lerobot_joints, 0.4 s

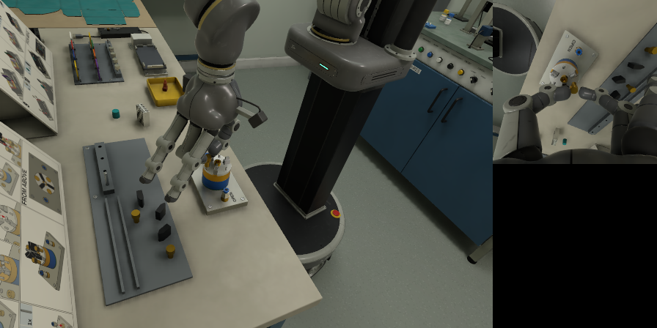R joints -10 35 16 100 -27 55 -3, 581 206 937, 0 0 -100, 94 33 0, 12, tips 0 -19 157, 30 124 158, 0 16 160, -30 124 158. Torso joints 775. Base. Camera 841 601 1357, -51 -55 -66, -81 56 16
{"j1.pos": -9.6, "j2.pos": 35.1, "j3.pos": 15.5, "j4.pos": 99.8, "j5.pos": -26.7, "j6.pos": 54.6, "j7.pos": -2.9, "grip.pos": 8, "thumb_x.pos": 0.0, "thumb_y.pos": -19.0, "thumb_z.pos": 157.3, "index_x.pos": 30.3, "index_y.pos": 123.8, "index_z.pos": 157.6, "middle_x.pos": 0.0, "middle_y.pos": 16.5, "middle_z.pos": 159.8, "ring_x.pos": -30.3, "ring_y.pos": 123.8, "ring_z.pos": 157.7, "t1.pos": 774.6, "forward.pos": 0.0, "left.pos": 0.0, "turn_left.pos": 0.0}

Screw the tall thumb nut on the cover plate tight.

{"j1.pos": -1.8, "j2.pos": 36.9, "j3.pos": 26.0, "j4.pos": 99.7, "j5.pos": -35.5, "j6.pos": 56.4, "j7.pos": -47.7, "grip.pos": 8, "thumb_x.pos": 0.0, "thumb_y.pos": -19.3, "thumb_z.pos": 157.4, "index_x.pos": 30.3, "index_y.pos": 124.2, "index_z.pos": 157.1, "middle_x.pos": 0.0, "middle_y.pos": 16.6, "middle_z.pos": 159.7, "ring_x.pos": -30.3, "ring_y.pos": 123.6, "ring_z.pos": 157.8, "t1.pos": 774.6, "forward.pos": 0.2, "left.pos": 0.1, "turn_left.pos": 0.0}
